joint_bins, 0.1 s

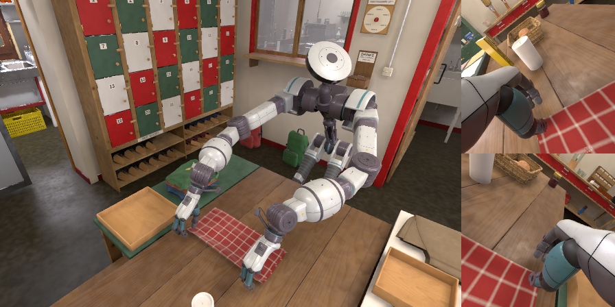R joints 110 13 -75 39 56 -54 29, 1082 -108 40, 0 0 -100, 100 3 0, 35, tips 21 30 153, 30 85 155, 6 86 154. L joints 112 24 -82 45 64 -52 29, 1070 242 41, -1 0 -100, -100 -4 1, 35, tips 21 -30 153, 30 -86 154, 6 -86 155. Torso joints 344. Base. Camera 1568 564 902, -64 -57 -51, -67 74 2

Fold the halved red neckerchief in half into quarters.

130 128 129 128 128 126 127 75 128 128 128 128 128 128 128 128 128 130 129 129 130 128 125 128 74 128 128 128 128 128 128 128 128 128 128 128 128 128
